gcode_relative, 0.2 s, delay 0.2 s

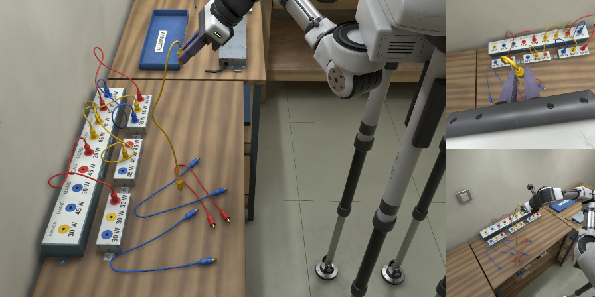R 640 74 1235, 68 6 -73, 9 -100 0, 14. Base. Camera 516 976 1804, 3 -73 -69, -100 -4 -1

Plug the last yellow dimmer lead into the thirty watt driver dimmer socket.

G91 G1 X0.0 Y0.0 Z0.0 A0.0 B0.0 C0.0 S0.5
